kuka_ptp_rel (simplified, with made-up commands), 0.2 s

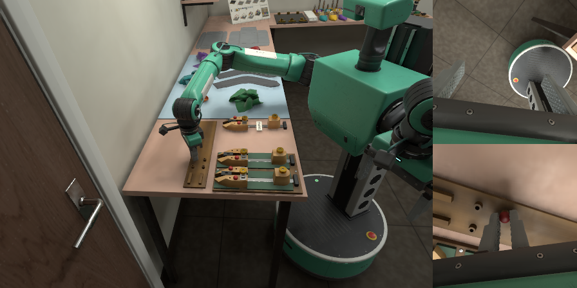R joints 105 25 -107 79 -74 82 50, 678 -123 852, 0 1 -100, 3 -100 -1, 15. L joints 149 74 -114 117 120 -112 46, 398 399 1058, 0 0 -100, 0 -100 0, 110. Torso joints 453. Base. Camera 828 599 1492, -25 -74 -63, -93 37 -7

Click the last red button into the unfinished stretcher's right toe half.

R: PTP_REL {A1 0.18, A2 0.00, A3 0.11, A4 -0.04, A5 0.12, A6 0.22, A7 -0.03}
R: GRIP(0.0)
